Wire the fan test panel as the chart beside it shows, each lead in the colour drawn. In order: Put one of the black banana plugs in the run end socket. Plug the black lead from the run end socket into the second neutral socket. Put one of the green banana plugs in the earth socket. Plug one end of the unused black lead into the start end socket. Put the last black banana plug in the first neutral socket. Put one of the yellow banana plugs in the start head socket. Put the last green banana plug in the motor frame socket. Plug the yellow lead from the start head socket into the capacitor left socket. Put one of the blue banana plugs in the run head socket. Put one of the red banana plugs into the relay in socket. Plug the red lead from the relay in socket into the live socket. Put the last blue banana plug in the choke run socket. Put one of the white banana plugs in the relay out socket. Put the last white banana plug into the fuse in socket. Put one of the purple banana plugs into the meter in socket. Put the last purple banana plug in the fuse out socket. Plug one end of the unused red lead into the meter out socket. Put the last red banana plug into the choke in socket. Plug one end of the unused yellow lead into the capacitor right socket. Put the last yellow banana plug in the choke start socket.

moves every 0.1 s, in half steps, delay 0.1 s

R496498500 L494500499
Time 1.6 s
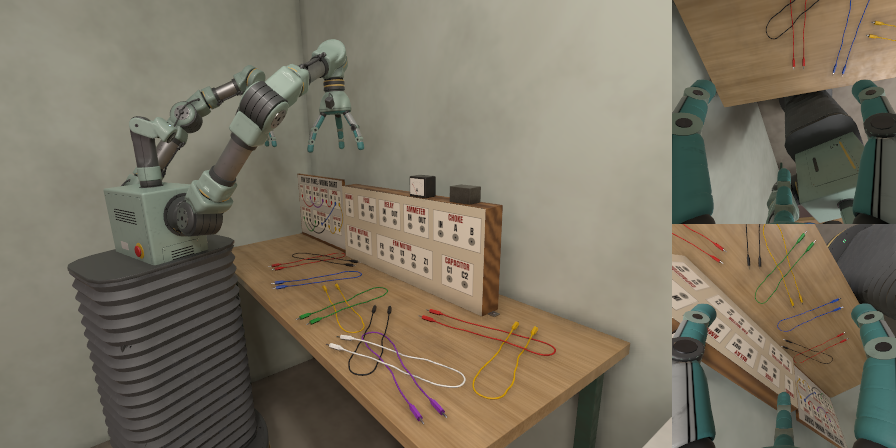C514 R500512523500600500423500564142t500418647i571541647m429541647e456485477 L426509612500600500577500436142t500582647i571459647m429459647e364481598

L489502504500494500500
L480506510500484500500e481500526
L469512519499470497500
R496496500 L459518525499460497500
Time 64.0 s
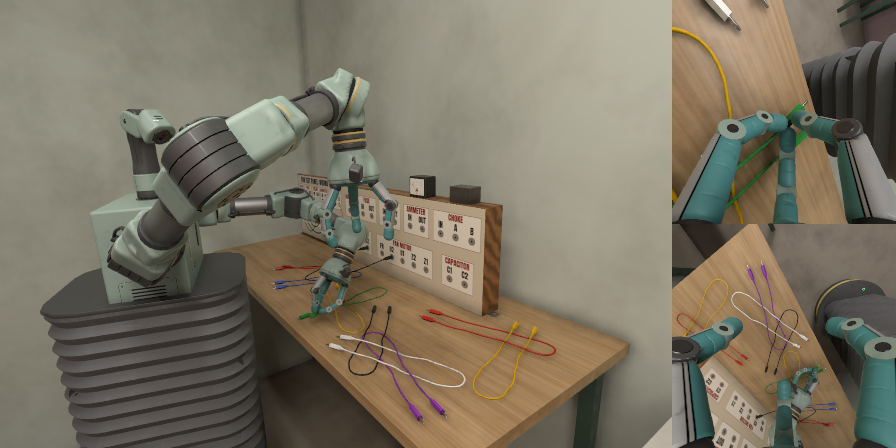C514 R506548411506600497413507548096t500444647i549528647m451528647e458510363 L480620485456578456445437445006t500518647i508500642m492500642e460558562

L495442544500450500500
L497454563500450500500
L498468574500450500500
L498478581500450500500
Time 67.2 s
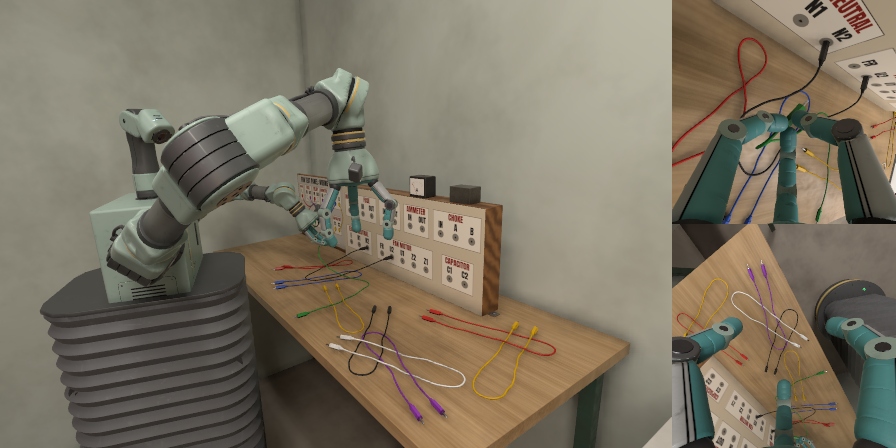C514 R506548411506600496413507548096t500444647i549528647m451528647e458510363 L485602585561579496579439495007t500518647i508500642m492501642e384551615

L520512571500450500500
L528520564500450500500
L532526546500450500500
L532528531500450500500
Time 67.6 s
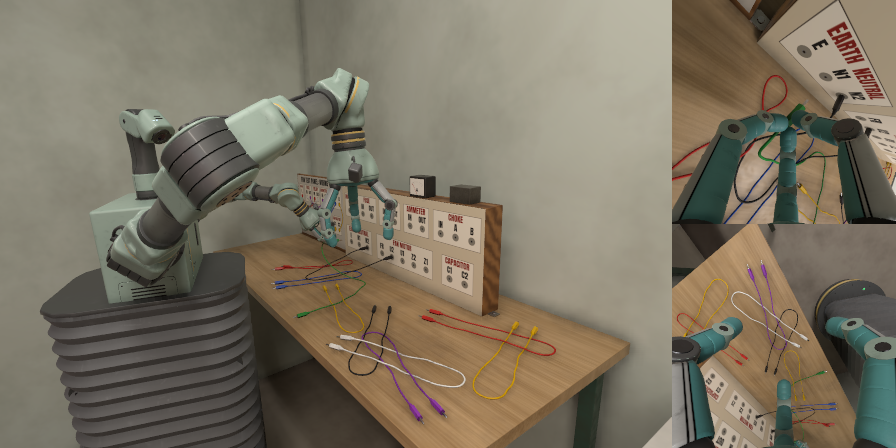C514 R506547411506600496413507548096t500444647i549528647m451528647e458510363 L488604597559580513578439518007t500518647i508500642m492501642e387551615

L527524517503454499500
L520520509503462499500
L511510505501474498500
L505504503500486500500
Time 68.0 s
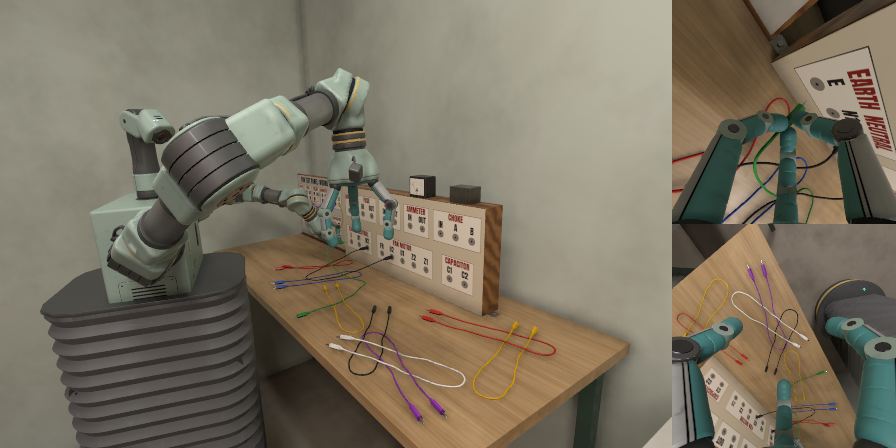C514 R506548411506600496413507548096t500444647i549528647m451528647e458510363 L493609602554580528570439537007t500518647i508500642m492501642e397552613

hold
L498498499
hold
hold
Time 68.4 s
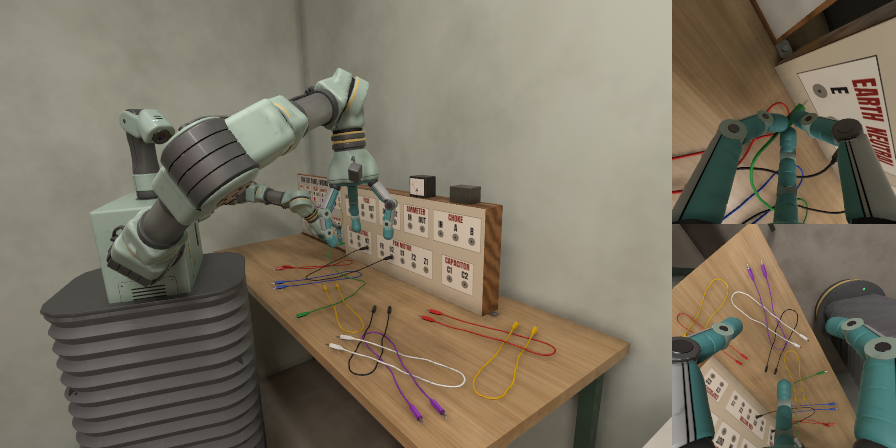C514 R506547411506600496413507548096t500444647i549528647m451528647e458510363 L494610603552580531568440541007t500518647i508500642m492501642e399553613

hold
hold
L497494496
hold
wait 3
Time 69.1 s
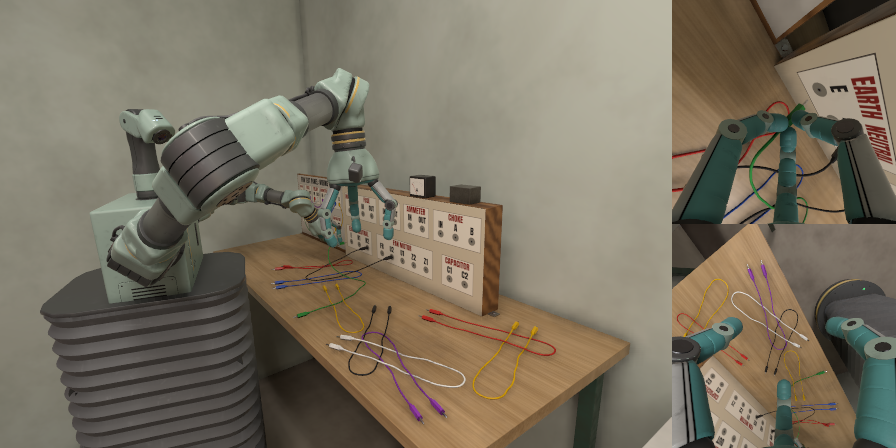C514 R506547411506600496413507548096t500444647i549528647m451528647e458510363 L493609602552580531568440541007t500518647i508500642m492501642e399552613

L510502507505502489500
L520506514510502483500
L524508516509502485500e507512499
L521502512e512504499
L515500509503500495500e514500498
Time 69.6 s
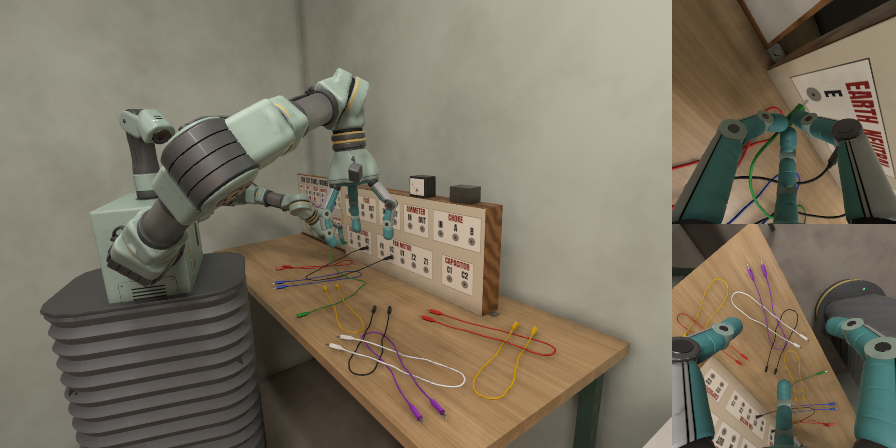C514 R506547411506600496413507548096t500444647i549528647m451528647e458510363 L496610604557575534564434538007t500518647i508500642m492501642e399554613

L513498506
L512496508
L514494509
L515492511
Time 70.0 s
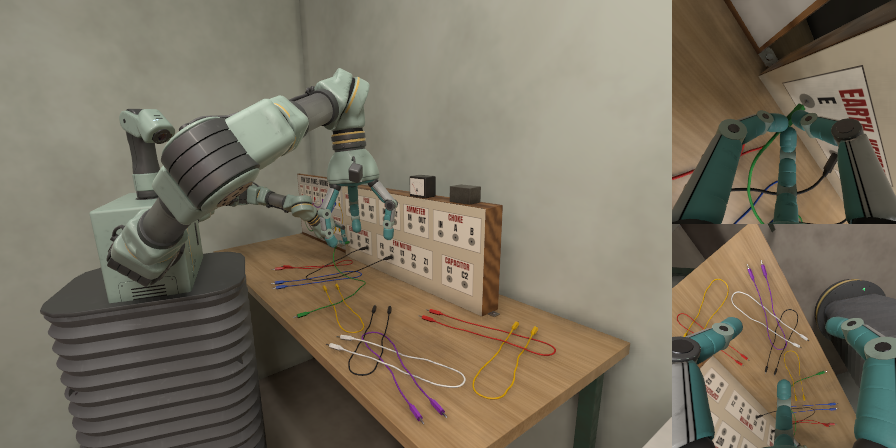C514 R506548411506600496413507548096t500444647i549528647m451528647e458510363 L499610605559573534563432538007t500518647i508500642m492501642e400554612

R498498499 L517492510
L518492513
L520490514
L520490514i486505491m514506491
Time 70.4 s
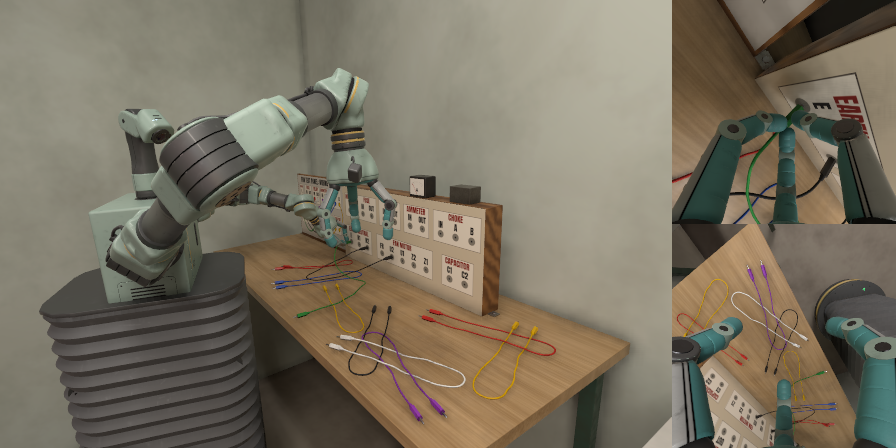C514 R506547411506600497413507548096t500444647i549528647m451528647e458510363 L501610607558574534563433538007t500518647i508499643m492499642e402554612

L520492514i486507491
L516494512
hold
hold
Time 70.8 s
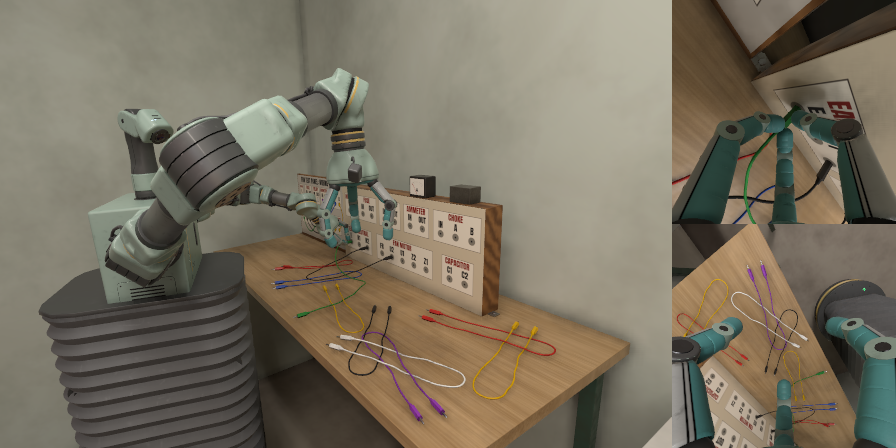C514 R506548411506600497413507548096t500444647i549528647m451528647e459510363 L502609607558574534564433538007t500518647i508497643m492496643e403554612

hold
L501496503
L491500496
L489500495
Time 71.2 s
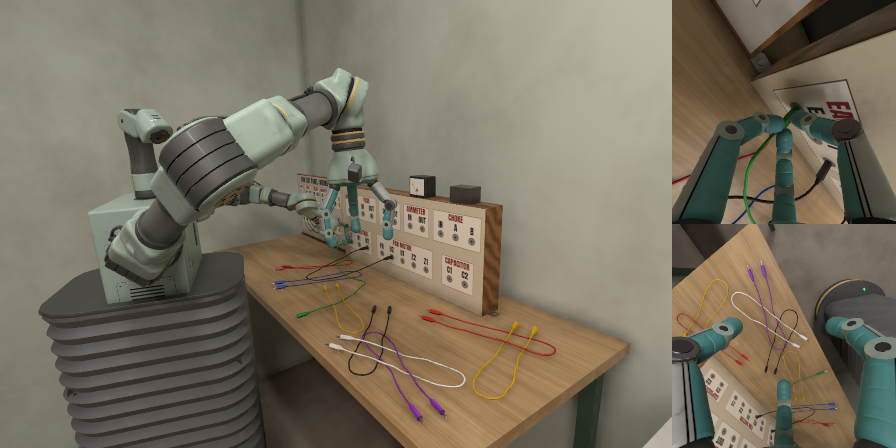C514 R506548411506600497413507548096t500444647i549528647m451528647e459510363 L502609607558574534564433538007t500518647i508497643m492496643e403554612

hold
hold
Li486504492m514504492
hold
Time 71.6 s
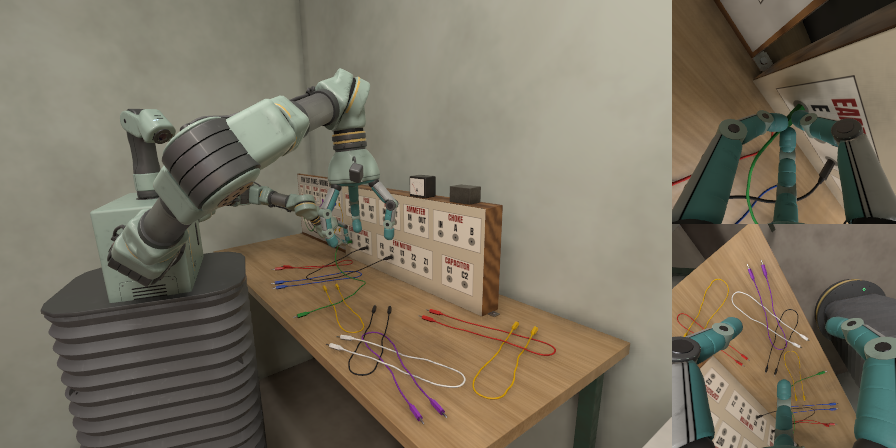C514 R507548411506600496413507548096t500444647i549528647m451528647e458510363 L501610607558574534563432538007t500518647i508500642m492500642e402554612

hold
L496494498t500506500i516487505m485487505
L495492497t500515500i527480504m474480504
L491492496t500522500i538472502m463473502
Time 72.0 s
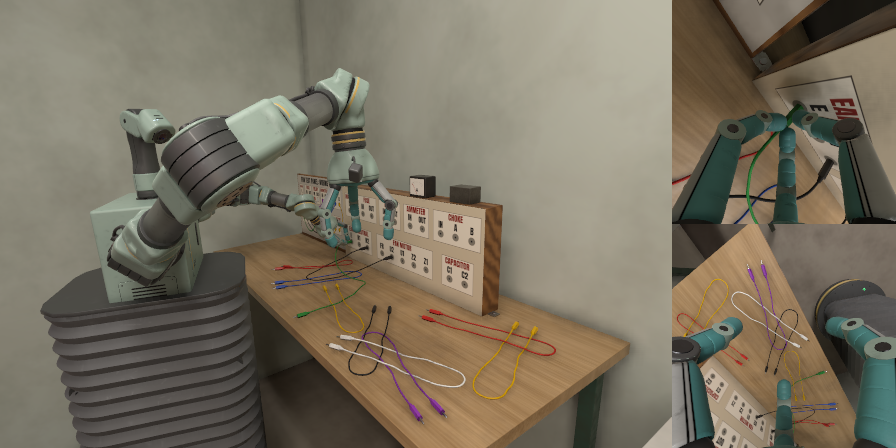C514 R506548411506600496413507548096t500444647i549528647m451528647e458510363 L501610607559573535563432538015t500521647i512496644m488496644e402554612

L488488492499500502500t500526500i528481500m471481500
L479480488497496505500t500524499i519488499m480488499
L467468480493492510500t500517499i509496500m491495500
L452452471490488517500t500514499i504499500
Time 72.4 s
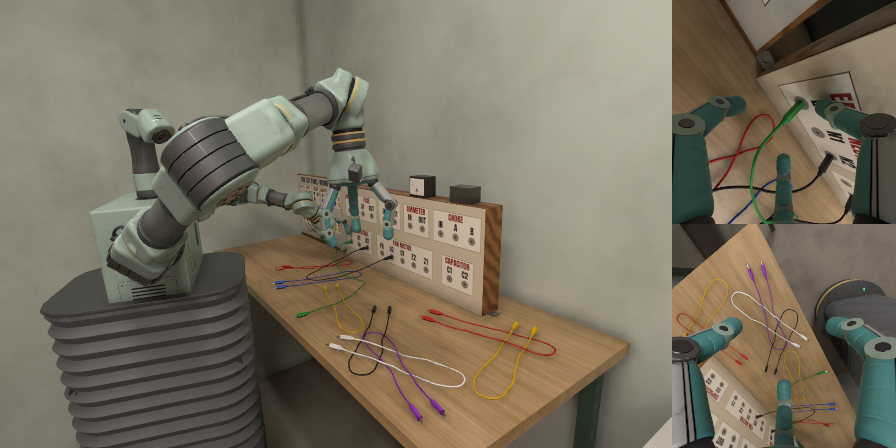C514 R506548411506600496413507548096t500444647i549528647m451528647e458510363 L499608606557574534564433539087t500548647i546473646m454473646e401553612

L435442459486484520500t500508500m499500501
L418438448484484524500t500501500e492454498
L404438442483482523500e485454499
L399434437483482523500
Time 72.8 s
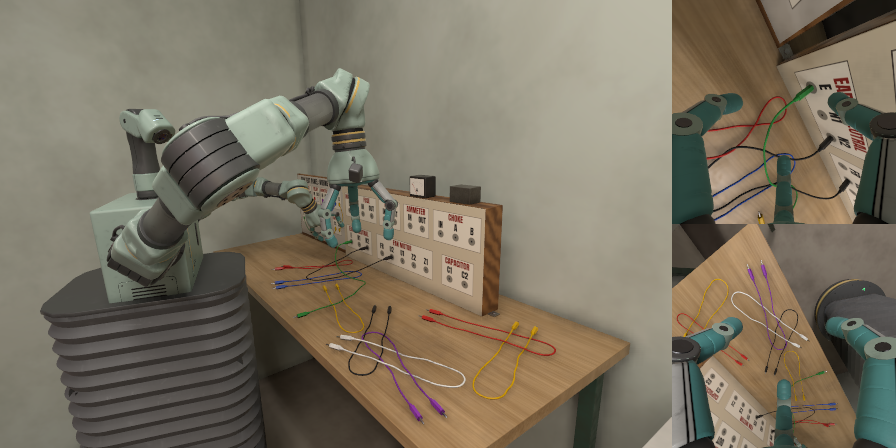C514 R506548411506600496413507548096t500444647i549528647m451528647e458510363 L488599599546583533566444549096t500558646i548473646m452472647e399548613

L402428436483482523500
L417414441480482524500t500499500
L435398445480482524500
L456382453480482524500
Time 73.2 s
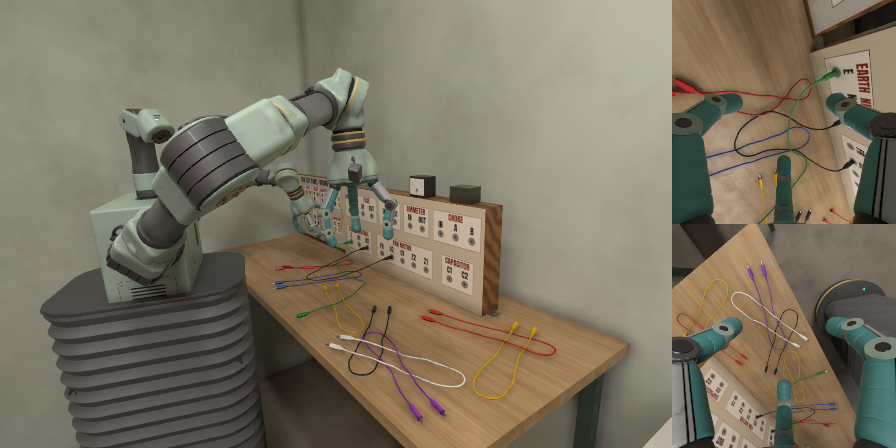C514 R506547411506600496413507548096t500444647i549528647m451528647e458510363 L473588589532590528567457561095t500556646i548473646m452472647e396541613

L471372458479482521500
L484366464479482521500
L491366467478482518500
L496376471478484518500
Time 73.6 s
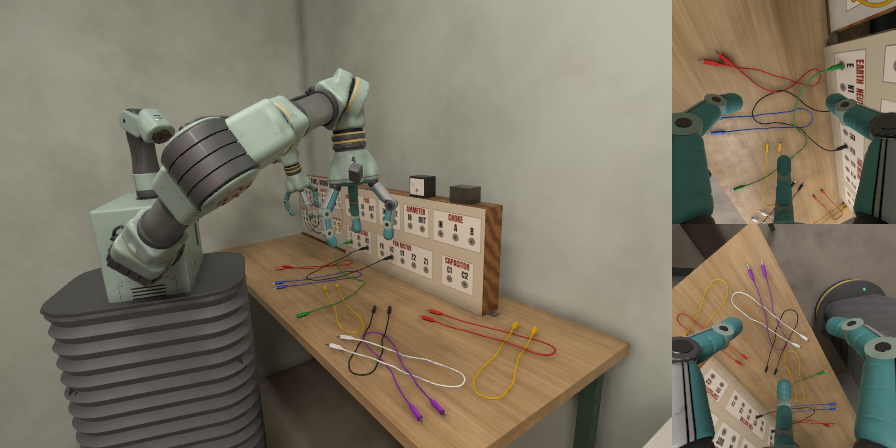C514 R506548411506600496413507548096t500444647i549528647m451528647e458510363 L468568583518596520564473572095t500556646i548473646m452472647e399529609

L496392476478484518500
L498414481479484517500
L498436486482486514500
L497460492
